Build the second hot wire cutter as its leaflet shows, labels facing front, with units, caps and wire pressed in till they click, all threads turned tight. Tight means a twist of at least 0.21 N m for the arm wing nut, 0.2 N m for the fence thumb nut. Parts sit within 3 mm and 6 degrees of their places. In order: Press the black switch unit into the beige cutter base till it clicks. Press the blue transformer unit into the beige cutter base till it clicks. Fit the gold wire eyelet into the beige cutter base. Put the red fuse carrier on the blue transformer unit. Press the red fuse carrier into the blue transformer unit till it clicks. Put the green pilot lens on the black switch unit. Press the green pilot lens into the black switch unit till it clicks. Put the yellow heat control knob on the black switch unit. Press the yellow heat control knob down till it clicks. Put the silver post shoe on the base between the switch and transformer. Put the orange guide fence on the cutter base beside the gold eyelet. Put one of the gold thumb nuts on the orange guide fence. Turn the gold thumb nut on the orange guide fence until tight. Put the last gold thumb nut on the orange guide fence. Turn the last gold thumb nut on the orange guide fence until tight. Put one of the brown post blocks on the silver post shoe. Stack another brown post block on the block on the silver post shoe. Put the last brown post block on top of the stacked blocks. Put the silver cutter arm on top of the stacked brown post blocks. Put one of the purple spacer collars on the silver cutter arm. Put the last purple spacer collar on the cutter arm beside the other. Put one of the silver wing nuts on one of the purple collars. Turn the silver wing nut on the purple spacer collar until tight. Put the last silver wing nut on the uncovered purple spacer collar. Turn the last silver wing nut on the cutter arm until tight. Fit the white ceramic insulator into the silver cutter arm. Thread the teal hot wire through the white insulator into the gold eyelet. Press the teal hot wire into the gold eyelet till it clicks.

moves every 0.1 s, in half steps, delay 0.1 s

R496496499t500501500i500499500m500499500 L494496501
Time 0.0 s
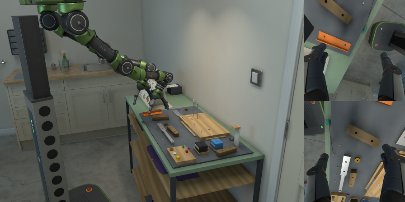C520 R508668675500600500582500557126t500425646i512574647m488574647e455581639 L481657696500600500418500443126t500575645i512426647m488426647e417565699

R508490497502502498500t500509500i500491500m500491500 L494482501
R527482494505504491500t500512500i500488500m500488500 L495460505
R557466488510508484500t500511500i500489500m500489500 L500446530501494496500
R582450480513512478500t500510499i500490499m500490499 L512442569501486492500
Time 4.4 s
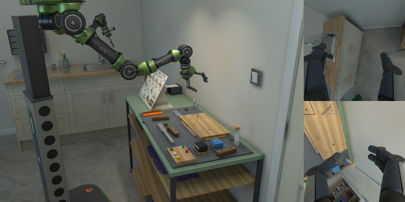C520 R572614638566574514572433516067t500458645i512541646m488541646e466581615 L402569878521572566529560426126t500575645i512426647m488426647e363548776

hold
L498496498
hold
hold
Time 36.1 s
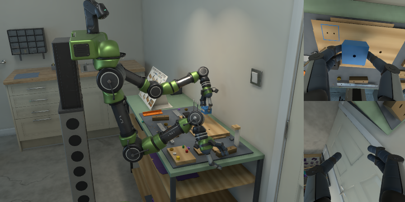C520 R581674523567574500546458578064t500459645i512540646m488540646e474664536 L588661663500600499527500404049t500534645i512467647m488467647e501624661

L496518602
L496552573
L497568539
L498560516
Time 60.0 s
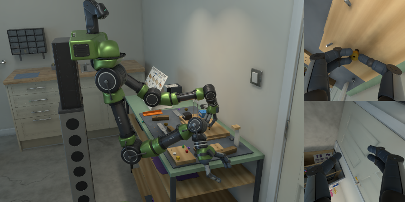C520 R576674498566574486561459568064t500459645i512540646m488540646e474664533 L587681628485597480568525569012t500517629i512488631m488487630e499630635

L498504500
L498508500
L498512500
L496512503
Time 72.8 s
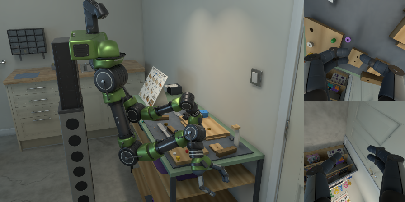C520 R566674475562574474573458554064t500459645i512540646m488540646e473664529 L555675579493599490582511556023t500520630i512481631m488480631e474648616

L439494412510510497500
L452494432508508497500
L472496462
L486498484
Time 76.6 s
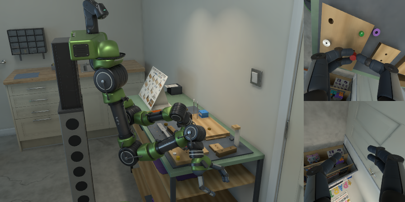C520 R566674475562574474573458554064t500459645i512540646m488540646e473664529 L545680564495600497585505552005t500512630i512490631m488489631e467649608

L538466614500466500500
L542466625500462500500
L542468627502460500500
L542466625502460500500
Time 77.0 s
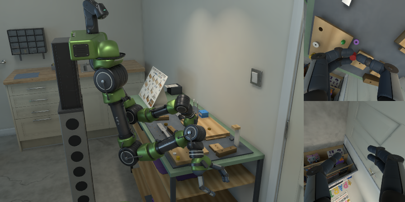C520 R566674475562574474573458554064t500459645i512540646m488540646e473664529 L551674581496600496575506566005t500512630i512490631m488489631e471649614

L542466625502460500500
L542466625500462500500
L542468627500462500500
L542468627500462500500
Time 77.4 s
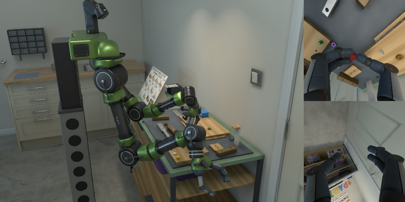C520 R566674475562574474573458554064t500459645i512540646m488540646e473664529 L559669603497600495557505582005t500512630i512490631m488489631e477647621

L544468627502462500500
L542468625502462500500
L542466625502460500500
L542466625500460500500
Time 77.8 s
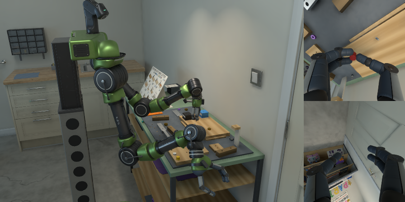C520 R566674475562574474573458554064t500459645i512540646m488540646e473664529 L567663625498600495536506593005t500512630i512490631m488489631e485643629

L542466625500460500500
L542468625500462500500
L542468625502462500500
L542468627502462500500t500498499m500503498
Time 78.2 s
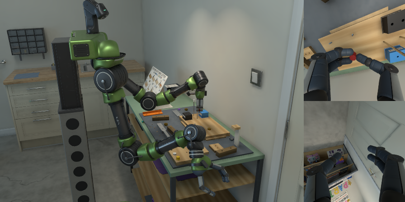C520 R566674475562574474573458554064t500459645i512540646m488540646e473664529 L575658646499600494513506599005t500512630i512490631m488489631e494636638

L542466627502462500500
L542468625502462498500
L540484622502462498500
L536508614500466498500
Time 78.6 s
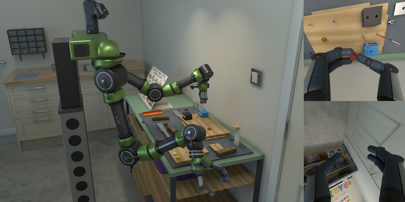C520 R566674475562574474573458554064t500459645i512540646m488540646e472664529 L583652668500600495490505599005t500512630i512490631m488489631e503624648

L526552581500474498500
L512588545
L502598516
L499578504
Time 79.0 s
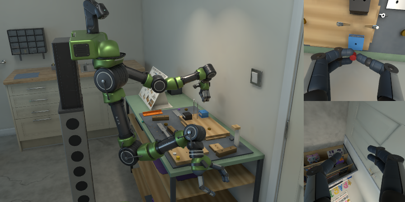C520 R566674475562574474573458554064t500459645i512540646m488540646e472664529 L588659684501600494473506596005t500512630i512490631m488489631e507615656

L498544500
L496520499
hold
hold
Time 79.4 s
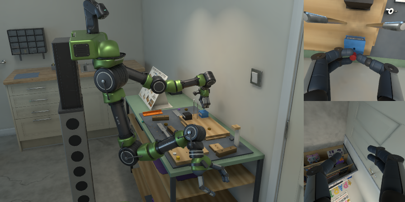C520 R566674475562574474573458554064t500459645i512540646m488540646e472664529 L588670684501600495473505596005t500512630i512490631m488489631e507616656

hold
L496506501498500498500
L494514501496500499500
L494514501496500499500
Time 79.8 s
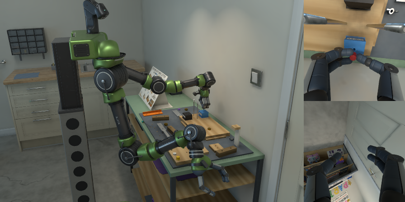C520 R566674475562574474573458554064t500459645i512540646m488540646e472664529 L588670684502600495473506596005t500512630i512490631m488489631e506617656

hold
L496506501
L498508500
L496512501
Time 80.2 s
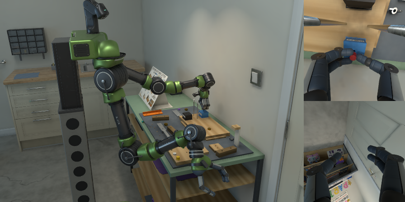C520 R566674475562574474573458554064t500459645i512540646m488540646e472664529 L588672684502600493473508596005t500512630i512490631m488489631e506618656

L498510500
hold
hold
hold
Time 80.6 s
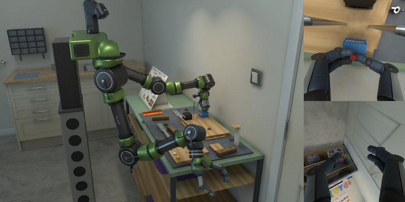C520 R566674475562574474573458554064t500459645i512540646m488540646e472664529 L588674684502600493473508596005t500512630i512490631m488489631e506618656

L496498501
hold
L496500501
L496504503
L496508503i500501500m500502499
Lt500499500m500501500
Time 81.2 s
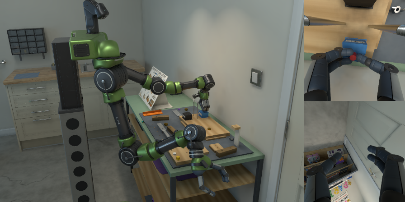C520 R566674475562574474573458554064t500459645i512540646m488540646e472664529 L588675684502600493473507596005t500512630i512490631m488489631e506618656

Lt500501500i500499500m500499500
Lt500502500i500498500m500498500
Lt500504500i500496500m500496500
Lt500505500i500495500m500495500
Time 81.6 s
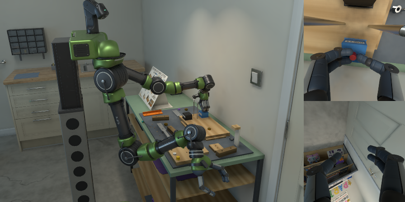C520 R566674475562574474573458554064t500459645i512540646m488540646e472664529 L588676684502600493473508596008t500513630i512488631m488488631e506618657

Lt500508500i500491500m500492500
Li500493500m500494500
hold
Lt500501500i500499500
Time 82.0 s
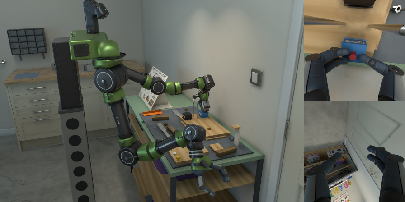C520 R566674475562574474573458554064t500459645i512540646m488540646e472664529 L588676684502600493473508596023t500521630i512481631m488481631e506618657

L498496498
L497482496
L499466492502500500500
L503468477508500503500
L507480463515500504500
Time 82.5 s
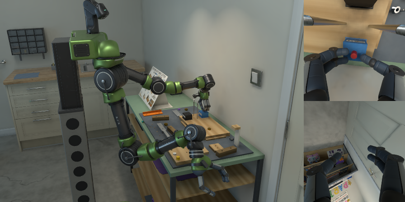C520 R566674475562574474573458554064t500459645i512540646m488540646e472664529 L588673684502600493473507596024t500521630i512480631m488480631e506618656

L505496467513500504500
L501504482
L497512496502500502500
L498514500
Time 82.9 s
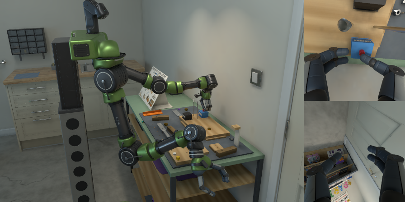C520 R566674475562574474573458554064t500459645i512540646m488540646e472664529 L589672679500600500473500596024t500521630i512480631m488480631e508615652

L496516503
L496520501
L496522501t500502501
L496522501
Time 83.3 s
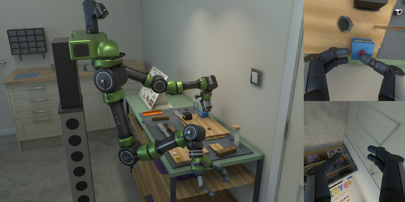C520 R566674475562574474573458554064t500459645i512540646m488540646e472664529 L589673679500600501473499596022t500519628i512480631m488480631e508614652

Lt500503503
hold
L498520498t500504505
Lt500505505
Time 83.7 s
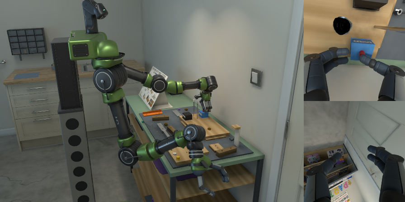C520 R566674475562574474573458554064t500459645i512540646m488540646e473664529 L589674679500600501473499596022t500519627i512480631m488480631e509614652

Lt500505506
Lt500506506
Lt500506506
L496518501t500506506
L496508501
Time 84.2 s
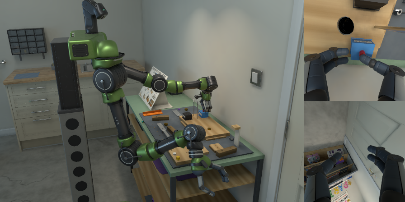C520 R565674475562574474573458554064t500459645i512540646m488540646e473664529 L590673679500600502473498596022t500520628i512480631m488480631e509613652

L496492501t500501504i500503499m500503499
L496468501t500500501i500502499
L496438499t500498498i500503499
L490408489498504498500t500496497m500503499
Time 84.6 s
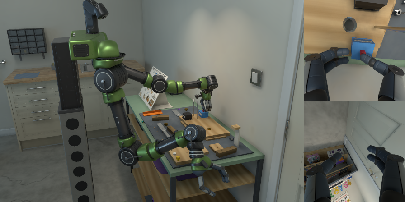C520 R566674475562574474573458554064t500459645i512540646m488540646e473664529 L590672678499600501473499596022t500521631i512482630m488481631e508614652

R494496501 L480398473498510500500t500498499i500501500m500501500
L465430438498522500500
L453474410498534500500t500500501
L444510389500542502500
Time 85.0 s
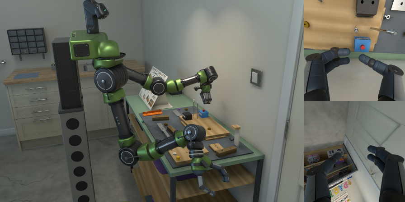C520 R566674475562574474573458554064t500459645i512540646m488540646e472664529 L587656674500600500478500598018t500518629i512483630m488483630e507618650

L441522381500544502500
L440524379498544502500
L441526381498544500500
L441524381498544500500
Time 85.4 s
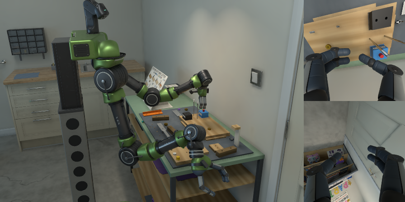C520 R566674475562574474573458554064t500459645i512540646m488540646e472664529 L578659654500600500504500600018t500518629i512483630m488483630e496633640

L441524381498544502500
L441524381498544502500
L441524381498544502500
L441524383498544500500
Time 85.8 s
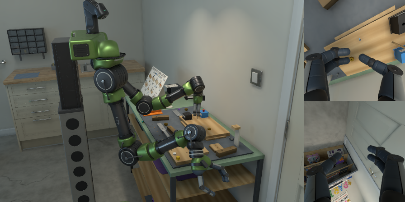C520 R566674475562574474573458554064t500459645i512540646m488540646e473664529 L568663633499600499530501595018t500518629i512483630m488483630e486643631

L441524383498542500500
L441524381496542501500
L441524381496544501500
L441524381498544502500
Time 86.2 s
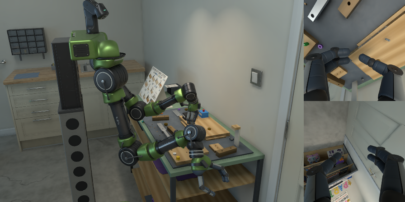C520 R566674475562574474573458554064t500459645i512540646m488540646e473664529 L558668612499600499554501584018t500518629i512483630m488483630e476649624

L441524381498544502500
L441522381498544500500
L443522385498542500500
L452518402498536500500
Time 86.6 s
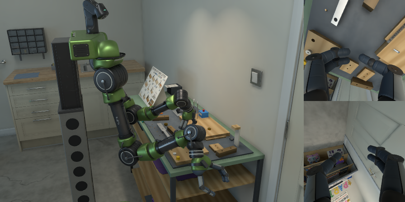C520 R566674475562574474573458554064t500459645i512540646m488540646e473664529 L548672591497600499574503567018t500518629i512483630m488483630e468652618

L461516425498528500500
L476510457498516500500
L487504482498508500500
hold
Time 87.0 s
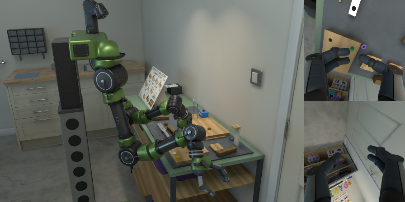C520 R566674475562574474573458554064t500459645i512540646m488540646e473664529 L541675576497600499585503552018t500518629i512483630m488483630e463653614

hold
hold
L498518502
L498536500
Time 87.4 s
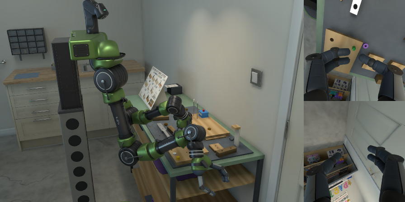C520 R566674475562574474573458554064t500459645i512540646m488540646e473664529 L541675576497600499586503551018t500518629i512483630m488483630e463653614

L498546500
L498542500
L498536502
L498532502
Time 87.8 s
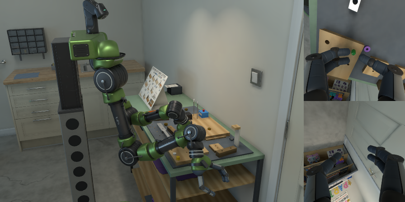C520 R566674475562574474573458554064t500459645i512540646m488540646e473664529 L541683575497600499586503551018t500518629i512483630m488483630e462654615

L498520502
hold
L498502500
hold
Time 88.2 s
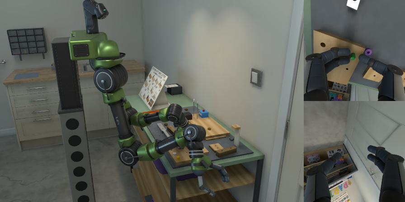C520 R566674475562574474573458554064t500459645i512540646m488540646e473664529 L541686576497600499586503551018t500518629i512483630m488483630e461655616

Lt500495500i500504500m500505500
hold
Li500504500
Lt500495500i500504500m500505500
Lt500495500i500504500m500505500
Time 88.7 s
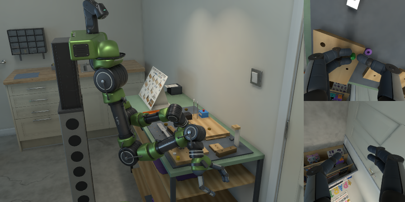C520 R566674475562574474573458554064t500459645i512540646m488540646e473664529 L541686575497600499586503551009t500514629i512487630m488488630e461655616

Lt500495500i500504500
Lt500495500i500504500m500505500
Lt500501500i500504500m500499500
Lt500499499i500501500m500501499
